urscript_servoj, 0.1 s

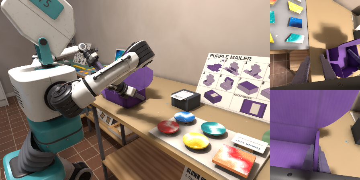R joints 116 19 -126 121 42 -69 118, 543 -70 28, 80 3 -61, 3 -100 0, 9. L joints 116 69 -108 85 127 -71 19, 536 323 120, 29 -55 -78, 2 -82 58, 34. Torso joints 206. Base. Camera -133 -814 460, 60 72 -35, 74 -66 -8
servoj([2.0297, 0.3310, -2.1946, 2.1157, 0.7353, -1.2125, 2.0670]) # right
rq_move(237) # right
servoj([2.0248, 1.2017, -1.8800, 1.4860, 2.2147, -1.2424, 0.3279]) # left
rq_move(187) # left
set_torso([0.206])
set_base([0.000, 0.000, 0.0000])

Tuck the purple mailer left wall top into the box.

servoj([2.0191, 0.3213, -2.2022, 2.1175, 0.7038, -1.2340, 2.0928]) # right
rq_move(243) # right
servoj([2.0063, 1.2079, -1.8775, 1.4837, 2.2305, -1.2315, 0.3142]) # left
set_base([0.000, 0.000, -0.0003])
